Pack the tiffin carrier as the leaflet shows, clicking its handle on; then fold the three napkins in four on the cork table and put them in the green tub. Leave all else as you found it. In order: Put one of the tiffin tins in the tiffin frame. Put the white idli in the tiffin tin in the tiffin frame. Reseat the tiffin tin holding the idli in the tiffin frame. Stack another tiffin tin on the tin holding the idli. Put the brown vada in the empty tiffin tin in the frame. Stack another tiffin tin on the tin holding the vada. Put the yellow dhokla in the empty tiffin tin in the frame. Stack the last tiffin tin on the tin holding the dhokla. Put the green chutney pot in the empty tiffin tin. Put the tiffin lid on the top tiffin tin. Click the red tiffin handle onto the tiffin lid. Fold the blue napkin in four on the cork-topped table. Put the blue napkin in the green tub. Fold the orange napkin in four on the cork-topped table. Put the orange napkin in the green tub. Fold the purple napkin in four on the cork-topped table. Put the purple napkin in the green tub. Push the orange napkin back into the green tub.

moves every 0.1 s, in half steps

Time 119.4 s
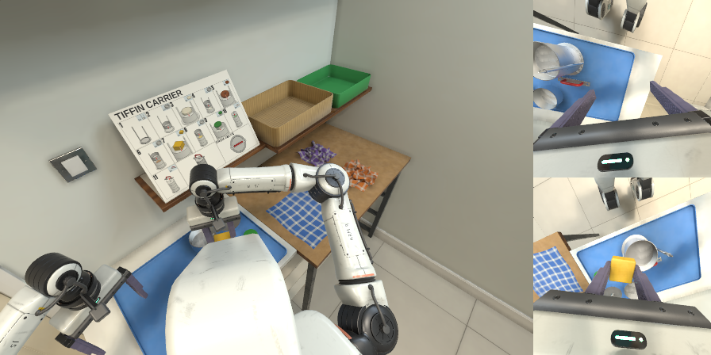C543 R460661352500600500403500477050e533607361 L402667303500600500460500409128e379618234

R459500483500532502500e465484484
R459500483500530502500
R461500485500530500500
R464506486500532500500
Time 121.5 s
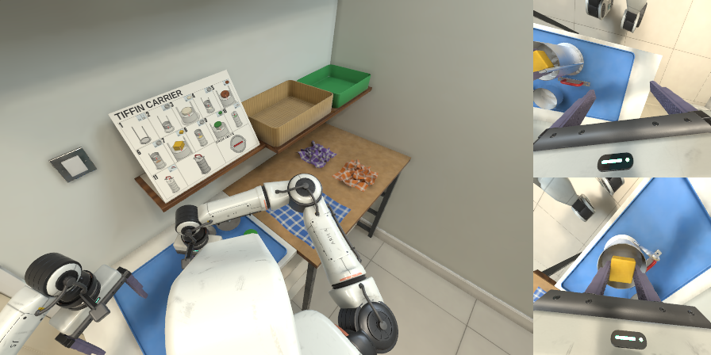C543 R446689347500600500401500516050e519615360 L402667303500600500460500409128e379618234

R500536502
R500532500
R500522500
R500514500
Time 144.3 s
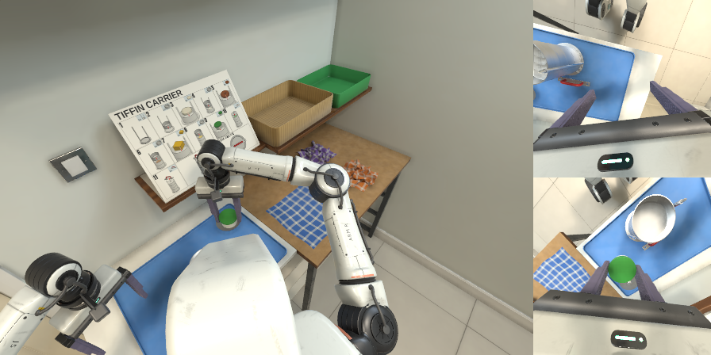C543 R461658372500600500400500503059e535608361 L402667303500600500460500409128e379618234

R454498423498510500500
R454500423500512500500
R454502423500512500500e462482481
R456506424500510500500
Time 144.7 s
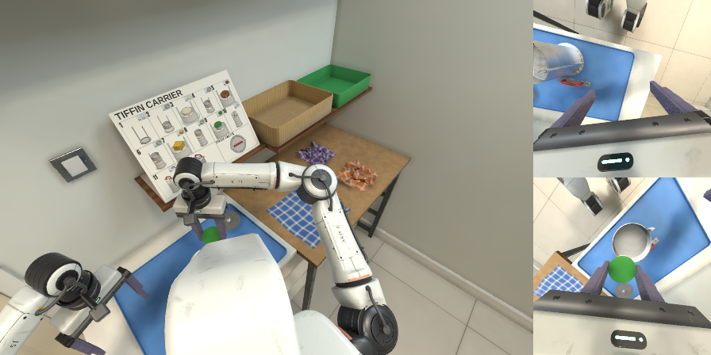C543 R451659355501600500401501512059e526604357 L402667303500600500460500409128e379618234

R461512434500510502500
R472530455499506502500
R488546476498502500500
R496544493
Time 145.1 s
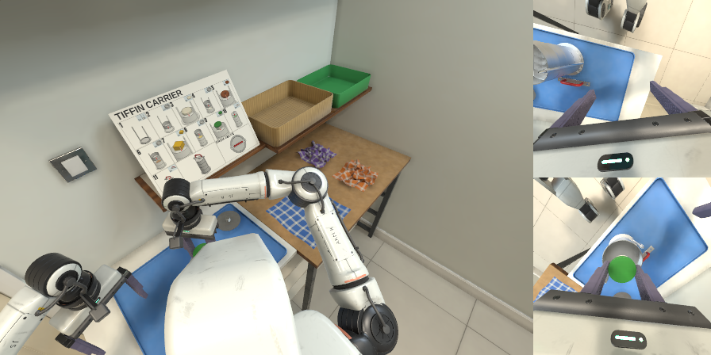C543 R446666347500600500401500516059e520605356 L402667303500600500460500409128e379618234

R498532499
R500516500
hold
hold
hold
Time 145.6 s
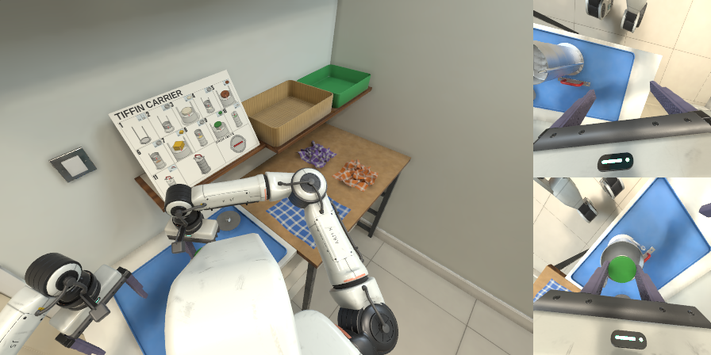C543 R446669347500600500401500516059e520607357 L402667303500600500460500409128e379618234

R500504500
R500512500
R500524502
R500532502
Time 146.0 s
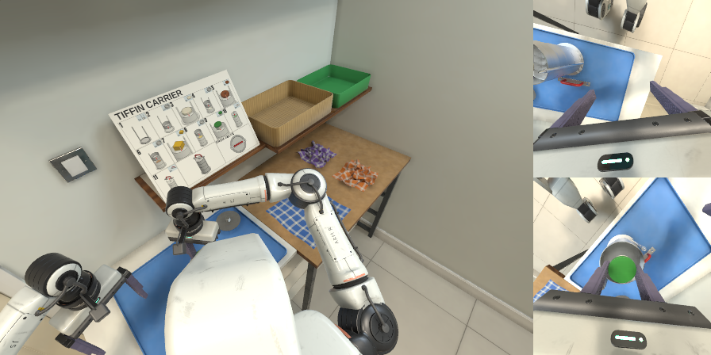C543 R446672347500600500401500516059e520608358 L402667303500600500460500409128e379618234

R500536500
R500536498e499510504
R500532500e500506502
R500528500
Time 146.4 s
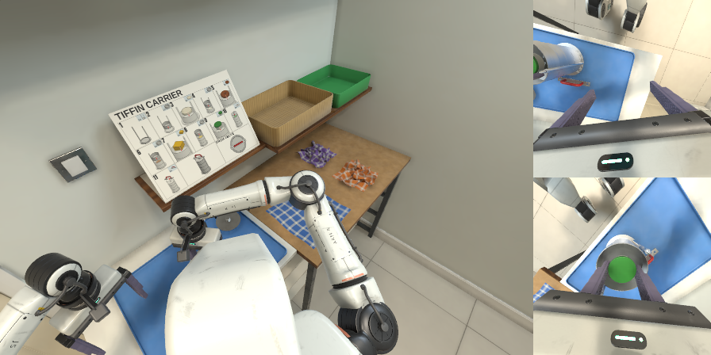C543 R446680347500600500401500516059e520611359 L402667303500600500460500408128e379618234

R500520500
R500514500
hold
hold
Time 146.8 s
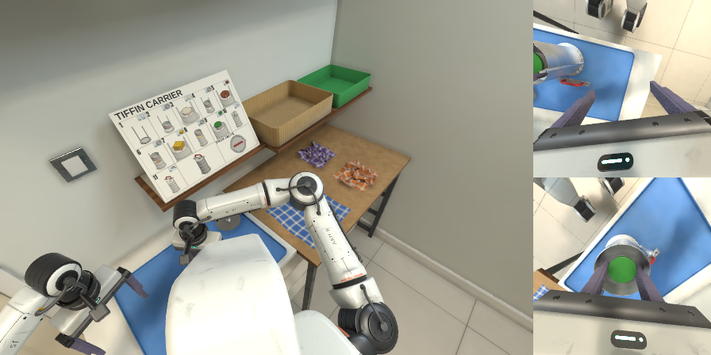C543 R446684347500600500401500516059e520612359 L402667303500600500460500409128e379618234

hold
R500500500500500500510
hold
hold
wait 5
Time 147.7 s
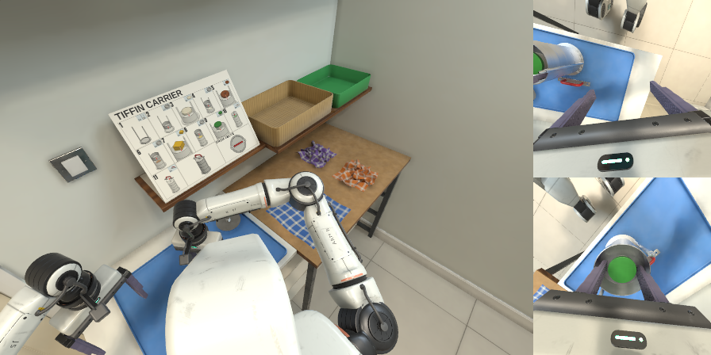C543 R446684347500600500401500516069e520612359 L402667303500600500460500409128e379618234

R500484500
R500466500
R500444500
R500428500
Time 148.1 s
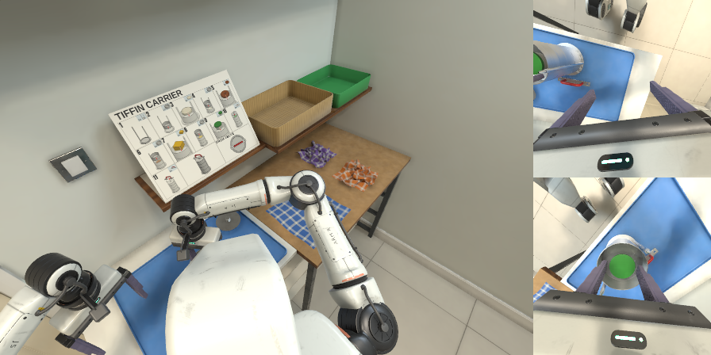C543 R446676347500600500401500516069e520609358 L402667303500600500460500409128e379618234

R503422505
R506428515502498500497
R518452539506488500500
R528478563513478501500e532488506
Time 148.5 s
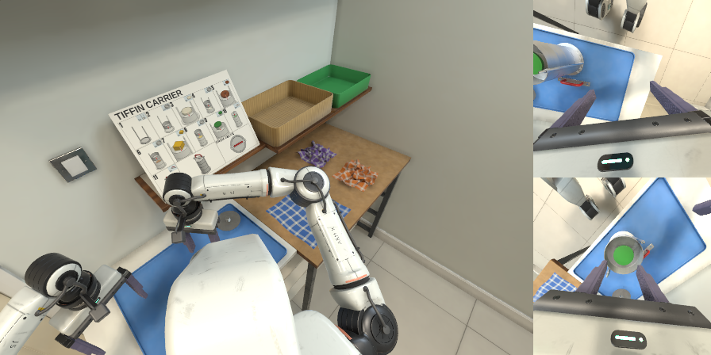C543 R448661351500600502401499511069e522605356 L402667303501600500460501409128e379618234

R534496578517476502500
R535500582519474501500
R535502584518474500495
R537504583516474500500
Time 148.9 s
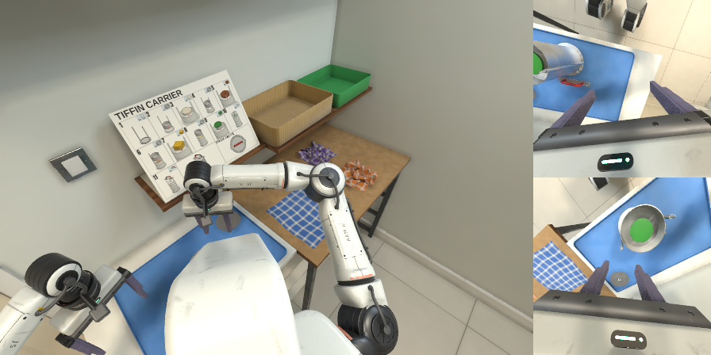C543 R456661369497599515400498491061e532605359 L402667303501600500460501409128e379618234

R537504583516474500495
R532508581517474502500
R522526571515474502497
R513548559513474503495e536524512
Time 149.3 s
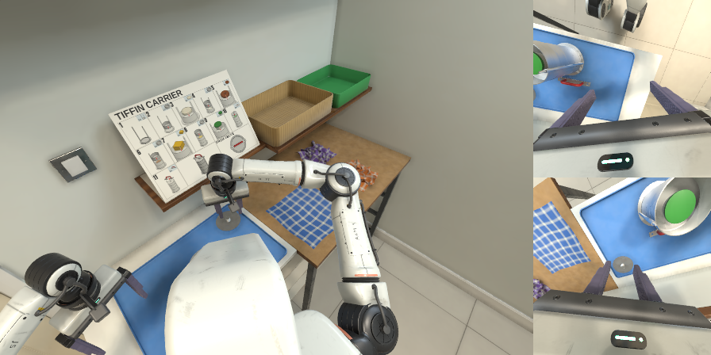C543 R463664386491596525404499471053e543610363 L402667303501600500460501409128e379618234

R502564551513474503497
R495572545512474505496
R494578541510474506500
R494580541510474506500
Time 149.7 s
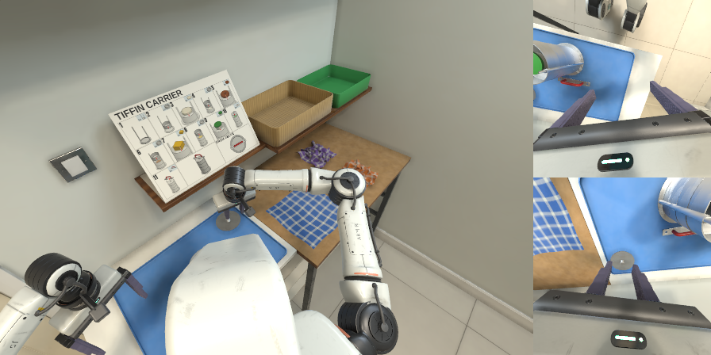C543 R463680397483593531412499452047e549618366 L402667303501600500460501409128e379618234

R488576542509478504500
R480572544507484502500
R470568545503490503500
R464564546
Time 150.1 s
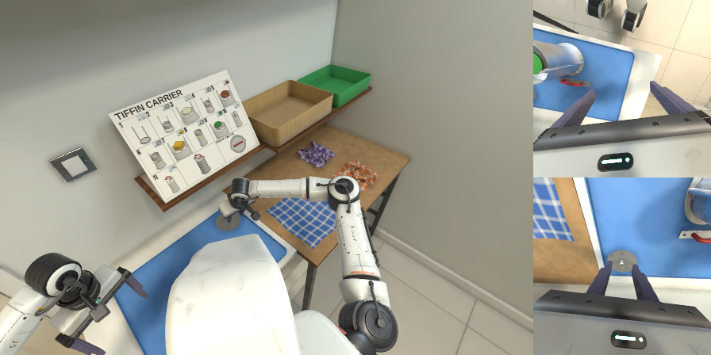C543 R458696407476592532419500441047e547627368 L402667303500600500460501409128e379618234

R464556544
R467548539
R474534529502502500500
R484522516
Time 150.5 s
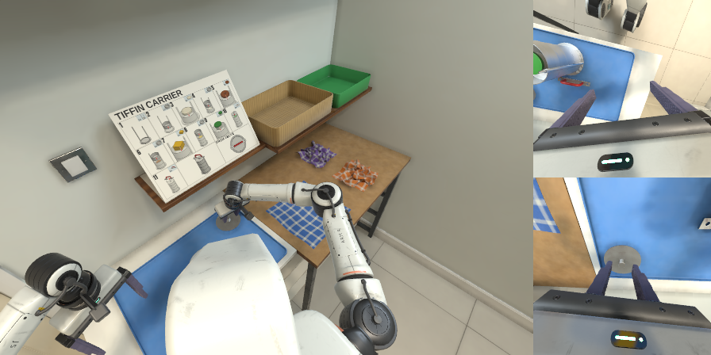C543 R451707415476592532419500441047e537633369 L402667303500600500460500409128e379618234

R492510508
hold
hold
hold
hold
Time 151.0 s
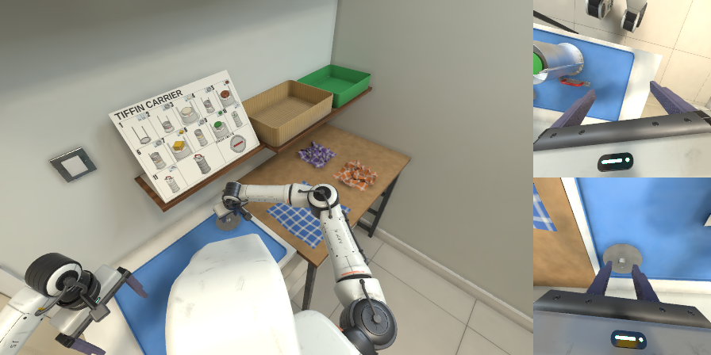C543 R450709416476591533419500441047e536634369 L402667303500600500460500409128e379618234

R499504502
R495510505
R490518511
R489522513
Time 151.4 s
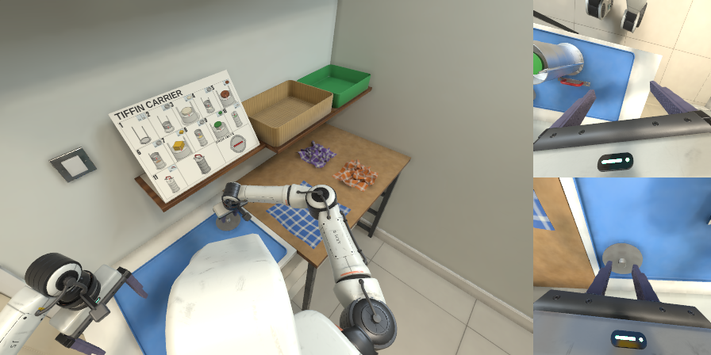C543 R449711418476591533419500441047e534635369 L402667303500600500460500409128e379618234

R489526515
R489526515
R490528511
R494524510
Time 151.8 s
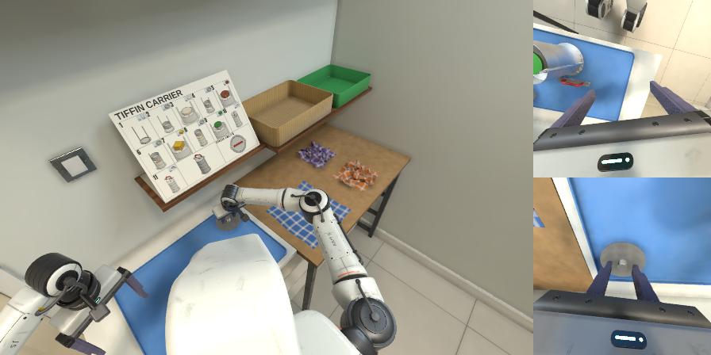C543 R447717421476591533419500441047e530639368 L402667303500600500460500409128e379618234

R495518505
R497512503
hold
hold
R500504500500500500495
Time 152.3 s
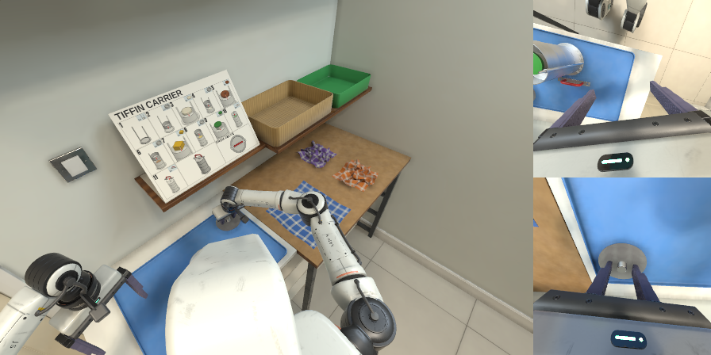C543 R446719421476591533419500441047e529641368 L402667303500600500460500409128e379618234

hold
hold
R502504501500500500495
hold
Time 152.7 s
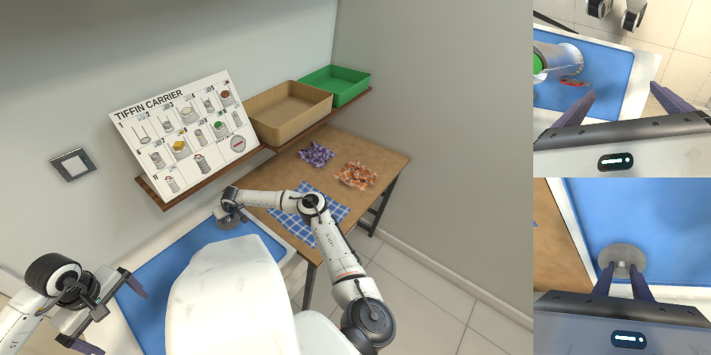C543 R446719421476591533419500441037e529641368 L402667303500600500460501409128e379618234

R502504501500500498495
hold
R502504500500500500495
hold
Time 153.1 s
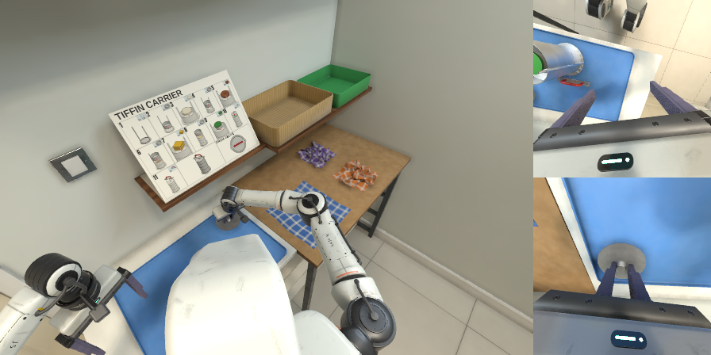C543 R446719421476591533419500441027e529641368 L402667303500600500460500409128e379618234

R502504500500500500495
hold
R500504500500500498495
hold
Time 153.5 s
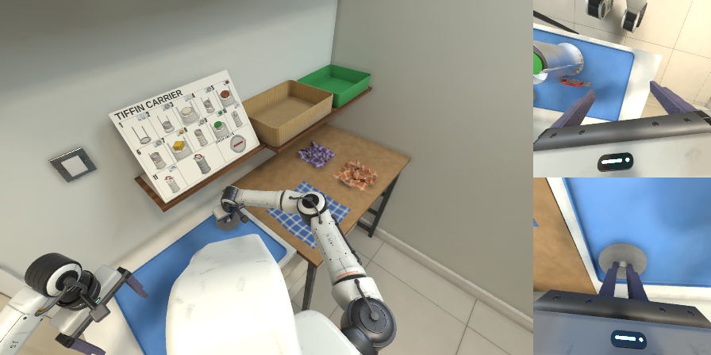C543 R446719422476591533419500441021e529641368 L402667303500600500460500409128e379618234

hold
hold
R500504500500500500495
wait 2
R501488498e502484500
R503472495
R511454485
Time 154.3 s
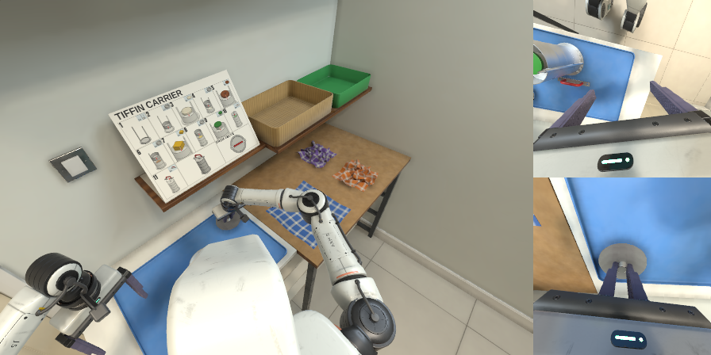C543 R447716421476591533419500441021e530638368 L402667303501600500460500409128e379619234

R521446470
R531448457
R536452446
R539454441
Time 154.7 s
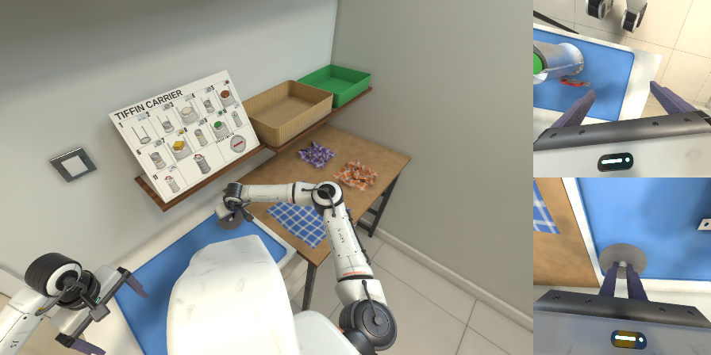C543 R453705412476591534419500441021e540631369 L402667303501600500460500409128e379619234

R537452443
R530446445498506499500
R522440447498512499500
R517434451500514500500
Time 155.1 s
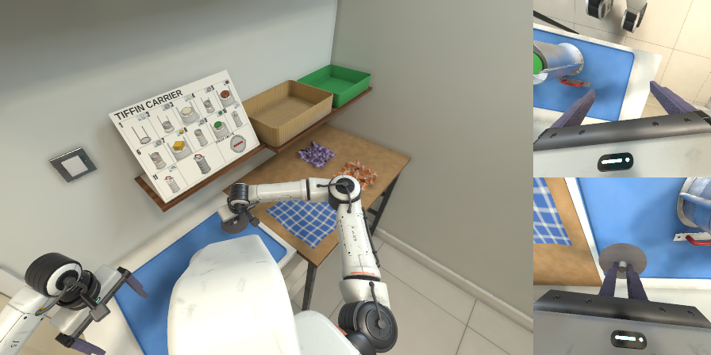C543 R460693400477591534417500445021e549624368 L402667303501600500460500409128e379619234

R513430453500514500500
R511430454498516499500
R509430454498516499500
R504428458500518500500e488456486
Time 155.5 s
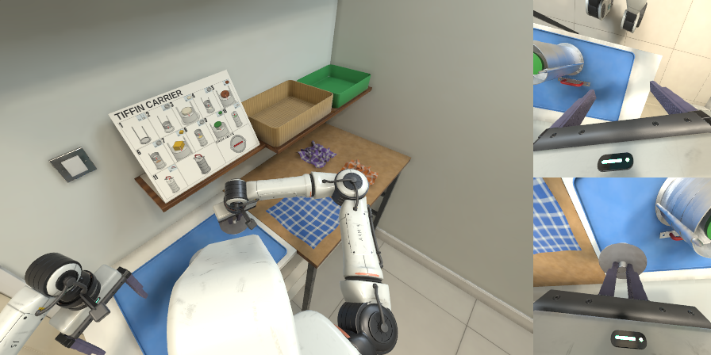C543 R462678389482591536411500455021e550616365 L402667303501600500460500409128e379619234

R501426463500520500500e482452484
R495426464500520500500e475456482
R490432461500520500500e468458479
R484452452500522500500
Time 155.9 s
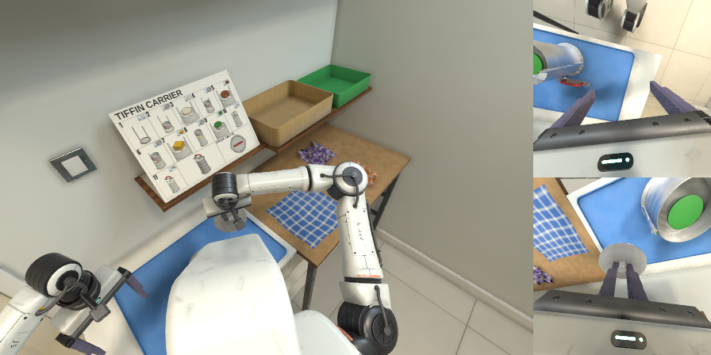C543 R462662381487591539405500469021e545606361 L402667303500600500460500409128e379618234

R477470440500522500500
R468486432500522500500
R466496428500524500500
R465502426500524500500
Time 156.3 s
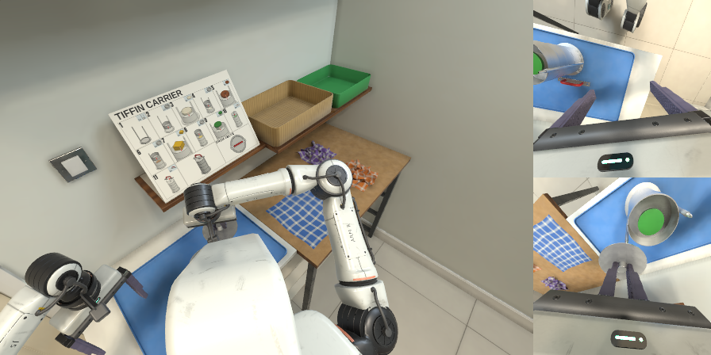C543 R455658366495591541401500487021e532600356 L402667303500600500460500409128e379618234

R465502426498522500500
R467500432498520500500
R470500439500518500500
R479500456500512500500
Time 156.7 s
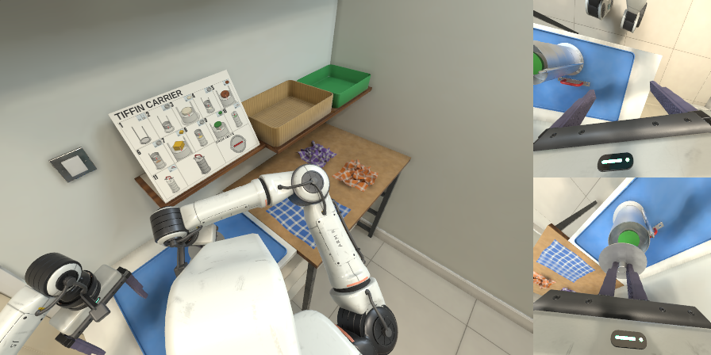C543 R448658351502591541400500503021e517597349 L402667303500600500460500409128e379618234

R487500472500508502500e479490481
R495500487
hold
hold
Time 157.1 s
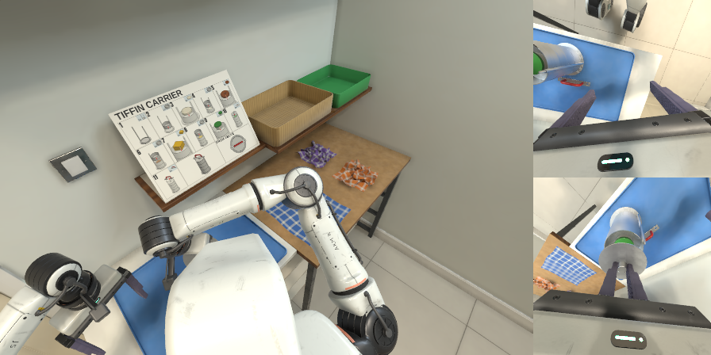C543 R446658347502591541400500507021e515596346 L402667303500600500460500409128e379618234

hold
hold
R500506500
R500512500
R500520500
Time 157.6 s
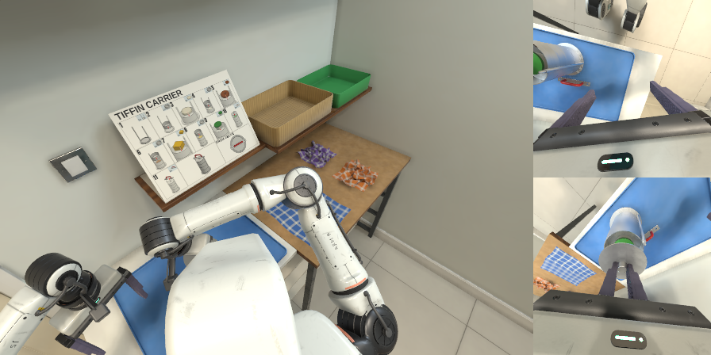C543 R446659347502591541400500507021e514596347 L402667303500600500460500409128e379618234

R500528500
R500534500
R500534500
R500530500
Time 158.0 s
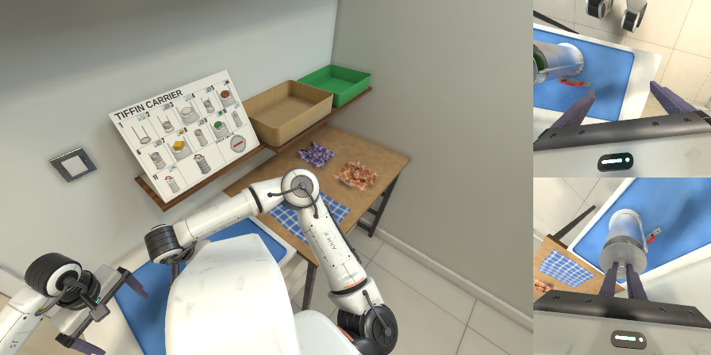C543 R446666347502591541400500507021e514599348 L402667303500600500460500409128e379618234

R500526500
R500520500
R500514500
hold
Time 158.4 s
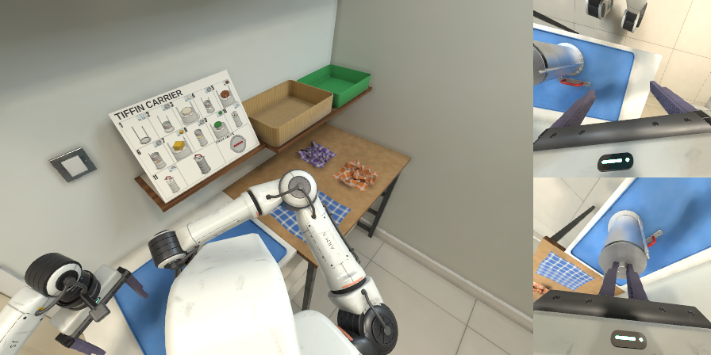C543 R446671347502591541400500507021e513601349 L402667303500600500460500409128e379618234

hold
hold
R500502500
R500506500
R500510500
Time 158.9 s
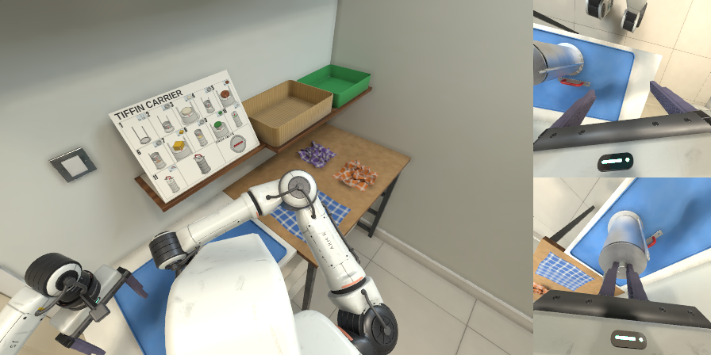C543 R446672347502591541400500507021e513601350 L402667303500600500460500409128e379618234

R500510500
R500508500
R500506500
hold
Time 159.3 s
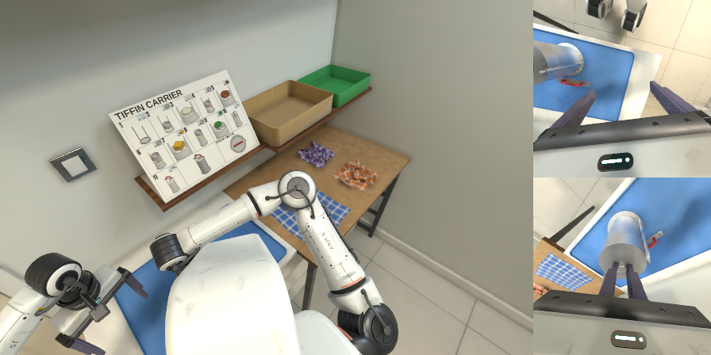C543 R446673347503591541400500507021e512602350 L402667303500600500460500409128e379618234

R500504500500500500504
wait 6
R500502500500500500519
R500500500
hold
hold
hold
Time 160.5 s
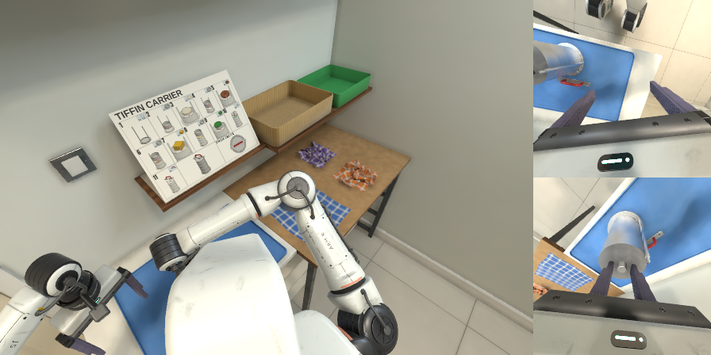C543 R446673347503591541400500507039e512602350 L402667303500600500460500409128e379618234

hold
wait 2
R500482500
R500462500
R500444500498502500500
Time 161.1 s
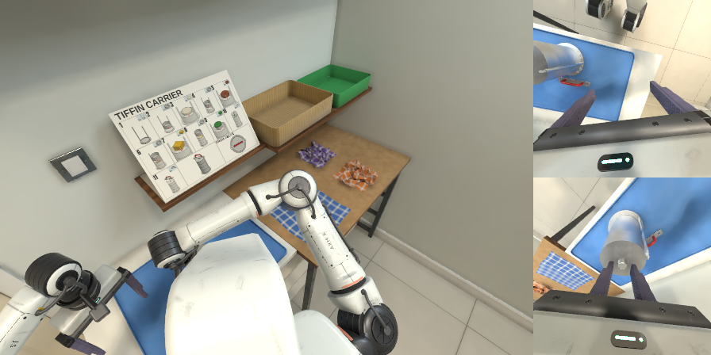C543 R446669347503591541400500507039e513600349 L402667303500600500460500409128e379618234

R500438502498506500504
R497456503495516503500
R493482504491526504507e493494489
R493498506491532504500
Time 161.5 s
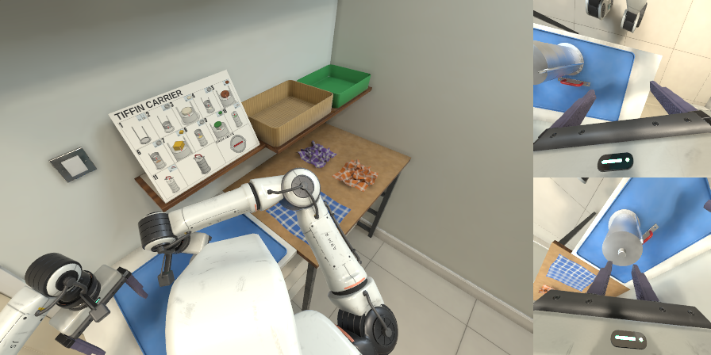C543 R445660348505593536402498519046e513597347 L402667303500600500460500409128e379618234

R493500506491532504504
R493500506489532505500
R491500506489532505503
R491500506489532507500
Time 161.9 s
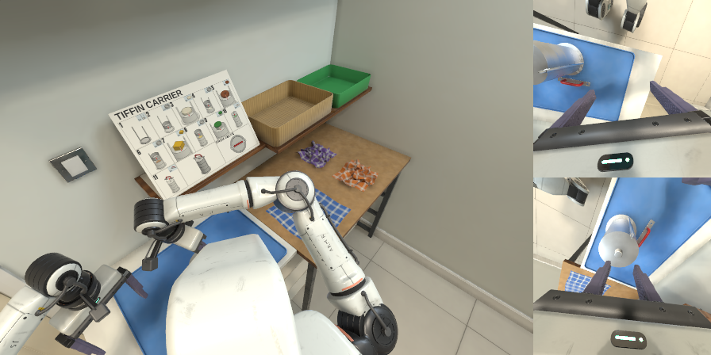C543 R444660349510596526410498543053e510599346 L402667303500600500460500409128e379618234

R493500504489532507503
R493500506491534504500
R491500506491532504503
R489498505489532507500
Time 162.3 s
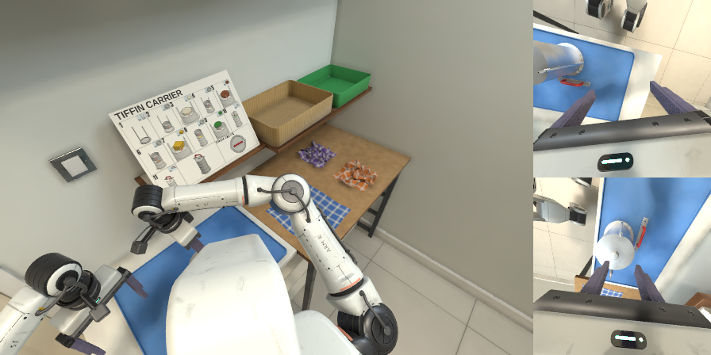C543 R442659350511598516424498565059e509601347 L402667303500600500460500409128e379618234

R491498504489532507504
R490500502495532503500
R488502501499534502503
R488502501500534502500
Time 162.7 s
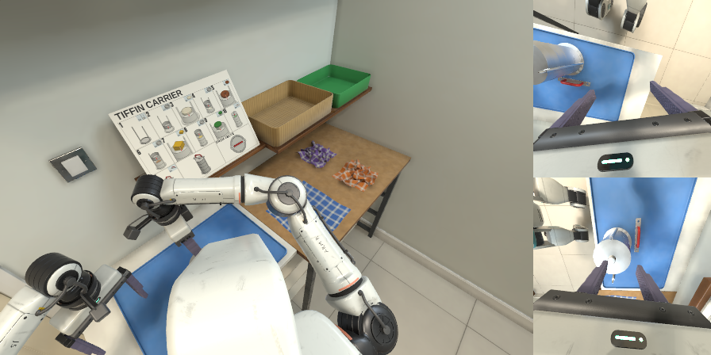C543 R439659351511599508443500582066e507603346 L402667303500600500460500409128e379618234

R488502503500534502503
R488504501500534502500
R488504501499534502504
R488502501499534504500
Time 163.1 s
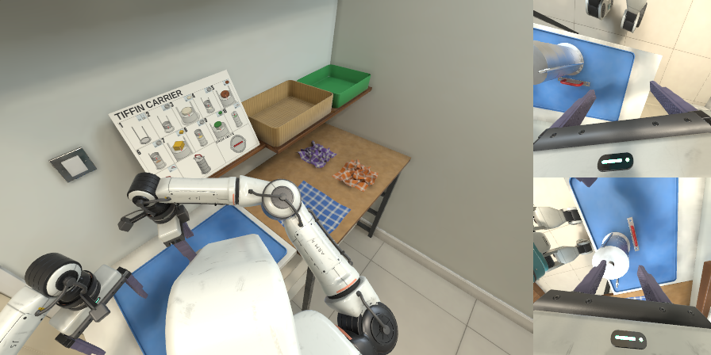C543 R437660351511599504467500594073e504604345 L402667303500600500460500409128e379618234

R486502501501534504503
R486504501500534502500e487498489
R488504501500534502503
R488502501500534502500
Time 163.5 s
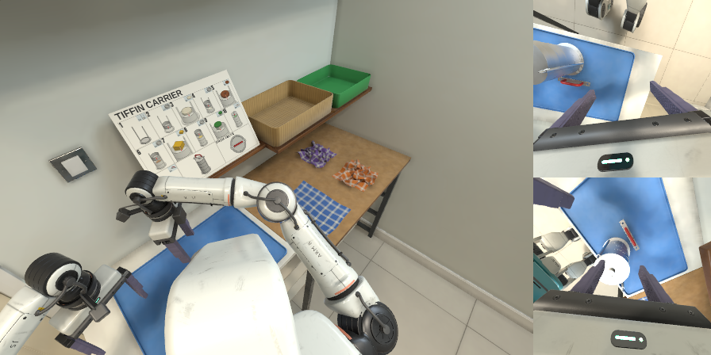C543 R434661351510599502493499600079e501604343 L402667303500600500460500409128e379618234

R486502501500534502504
R486502503500534502500
R488502501499534502503
R488502501499534504500
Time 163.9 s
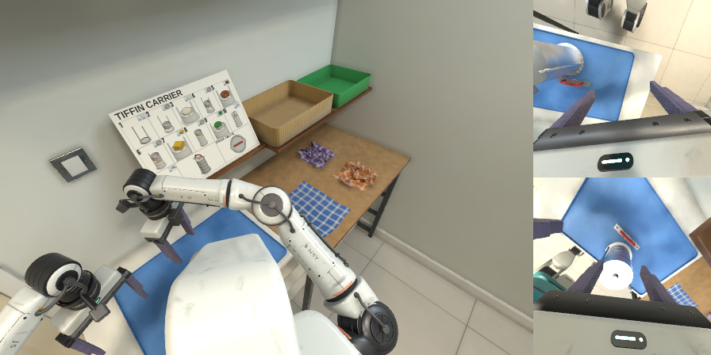C543 R431661352509600499520499598086e499605342 L402667303500600500460500409128e379618234

R486502501501534504503
R486504501500534502500
R484508502500534502508
R481526507500534502500
